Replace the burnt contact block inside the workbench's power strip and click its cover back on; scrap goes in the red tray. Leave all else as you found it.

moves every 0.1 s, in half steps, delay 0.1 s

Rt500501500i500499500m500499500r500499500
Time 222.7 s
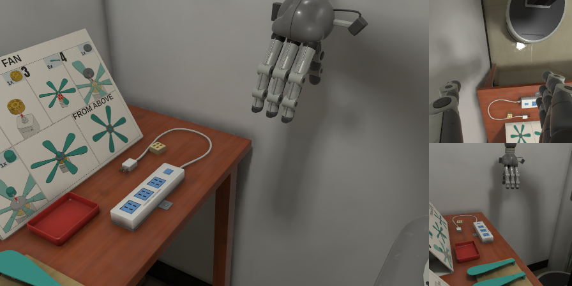C532 R544576423500600500440500420152t500408676i530590678m500590678r470590678e566456342

R496502499500510500500t500509500i500491500m500491500r500491500
R487508497500524500500t500512500i500488500m500488500r500488500
R476514495500542500500t500511499i500489499m500489499r500489499
R465520492500562500500t500508499i500490499m500490499r500490499
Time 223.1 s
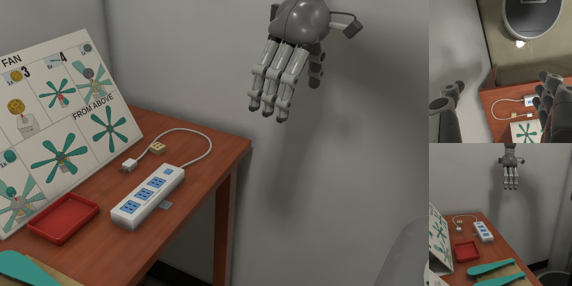C532 R542578423500600500430500428139t500417677i530580679m500580679r470580679e565456342

R461522491500574500500t500507500i500489500m500489500r500489500
R459522491500578500500t500507500i500488500m500488500r500488500
R456524490500580500500t500507500i500488500m500488500r500488500
R456526490500580500500t500507500i500488500m500488500r500488500
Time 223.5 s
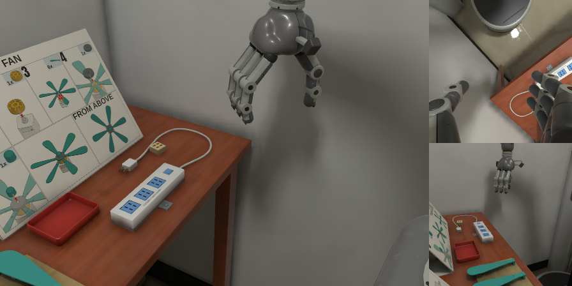C532 R533583421500600500403500478118t500425676i530567678m500567678r470567678e560457343

R458524489500580500500t500508499i500488500m500488500r500488500
R458524489500580500500t500508499i500488500m500488500r500488500
R458524489502580500500t500509499i500488500m500488500r500488500
R457524492502580500500t500510500i500490500m500490500r500490500
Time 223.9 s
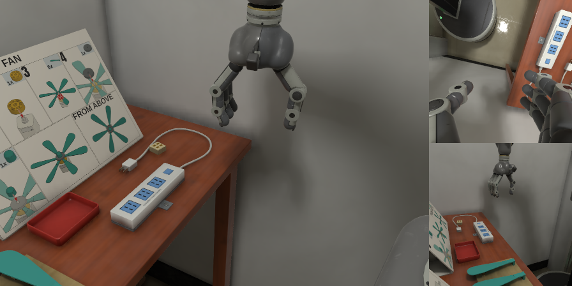C532 R524588418500600500408501539096t500434676i530553678m500553678r470553678e553459345

R457524492500580502500t500511500i500495500m500495500r500495500
R456524490500580502500t500511500i500496500m500496500r500496500
R458524489500580500500t500511500i500498500m500498500r500498500
R456524490500580500500t500501500i500499500m500499500r500499500
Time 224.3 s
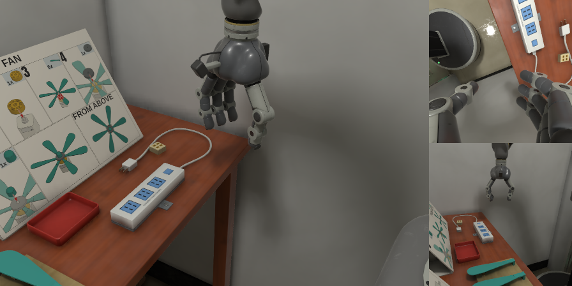C532 R514594416500600500447500585077t500445676i530546678m500546678r470546678e544461346

R457524492500580500500t500508500i500495500m500495500r500495500
R459524491502580500500t500504500i500499500m500499500r500499500
R458524489502580500500t500505500
R456524490500580502500t500507500i500498500m500498500r500498500
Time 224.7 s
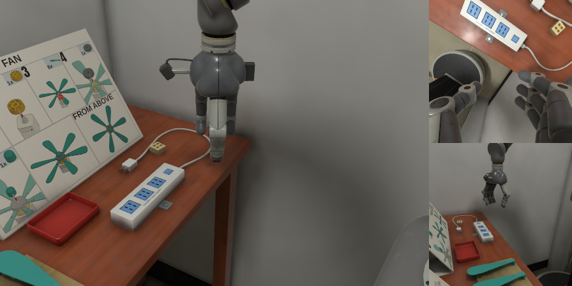C532 R505599414501600500507500600068t500451676i530543678m500543678r470543678e534464346

R456524490500580502500t500502500i500501500m500501500r500501500
R459524491500580500500
R458524489502580500500i500502500m500502500r500502500
R458524489502580500500
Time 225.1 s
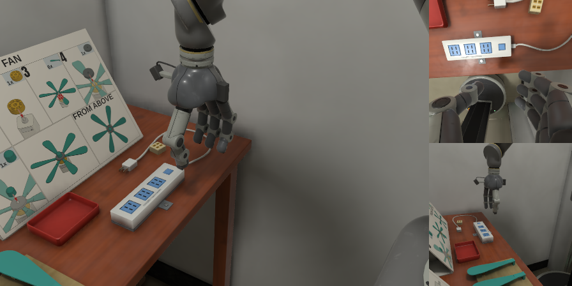C532 R496605412500600499564500577066t500454676i530543678m500543678r470543678e524469344

R457524492500578500500
R457524492500578502500
R456526490502580501500
R458524489502580500500
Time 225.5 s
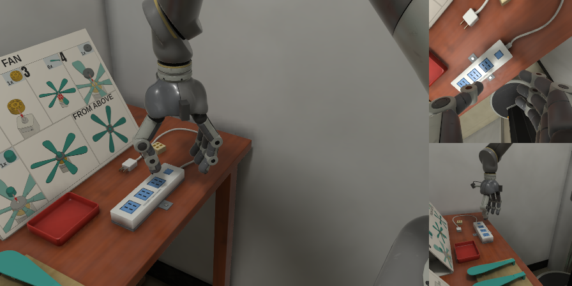C532 R486610410500600500597500526067t500454676i530544678m500544678r470544678e512475341

R458524489500578500500
R459524491500576500500
R468518493500562500500
R476512495500544500500
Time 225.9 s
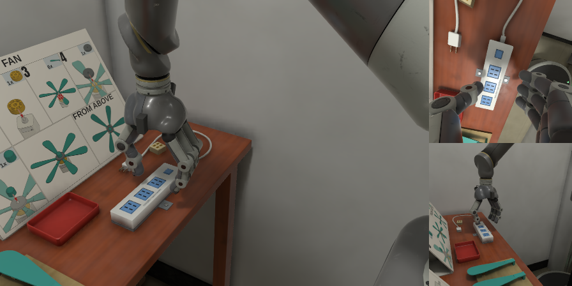C532 R477615408500600500595500467067t500454676i530544678m500544678r470544678e501482336

R487506497500526502500
R498504499
hold
hold
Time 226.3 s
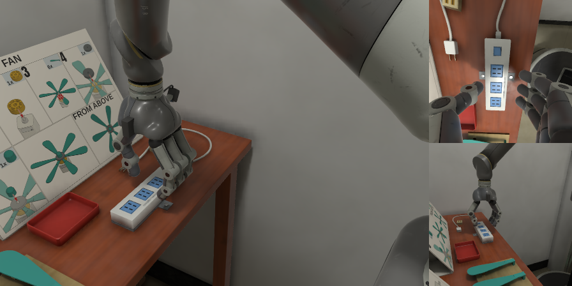C532 R475617407500600500588500452067t500454676i530544678m500544678r470544678e497485334

R498502500
R497512503
R493524506
R491534506
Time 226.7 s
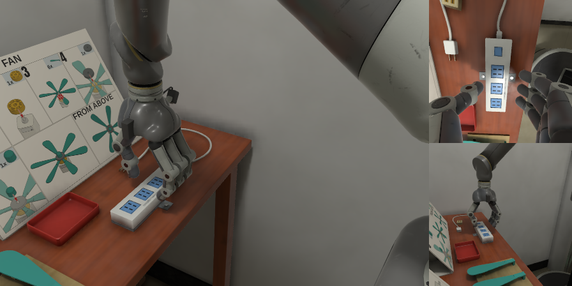C532 R474618408500600500588500453067t500454676i530544678m500544678r470544678e497486334

R493538506
R497530503
R499520502
R500510500502500500500
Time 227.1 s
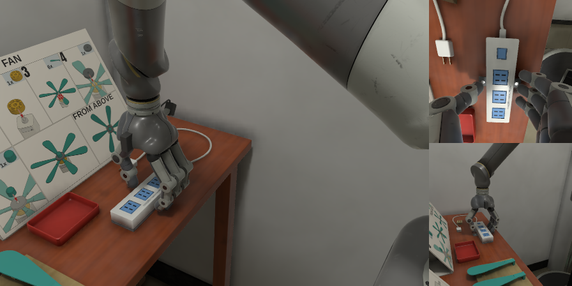C532 R473626409500600500588500453067t500454676i530544678m500544678r470544678e494491337

R500504500
hold
hold
Rt500504500i500496500m500496500r500496500
Rt500505500i500495500m500495500r500495500
